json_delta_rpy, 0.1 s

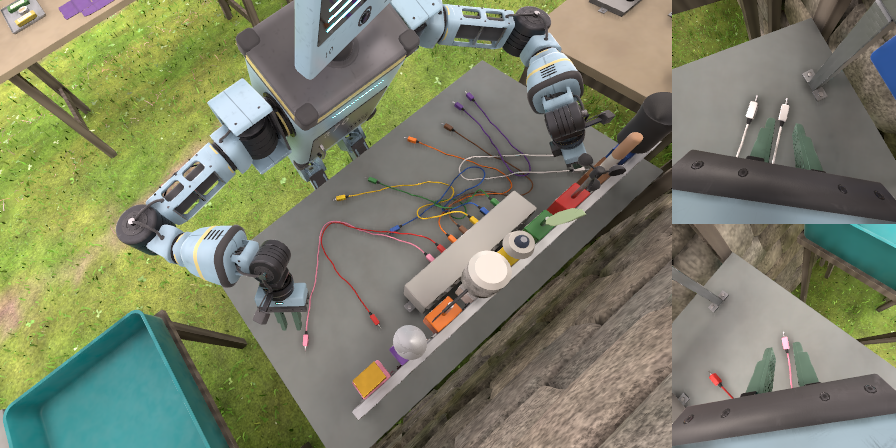R 443 -468 138, 38 -31 -87, -63 -78 0, 26. L 581 422 65, 31 39 -86, 78 -63 -1, 26. Base. Camera 680 -348 972, -40 14 -90, 61 78 -16

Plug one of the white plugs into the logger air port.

{"left": {"position": {"x": 0.6, "y": 0.6, "z": -1.1}, "rotation": {"roll": -0.1, "pitch": 0.1, "yaw": 0.1}}}
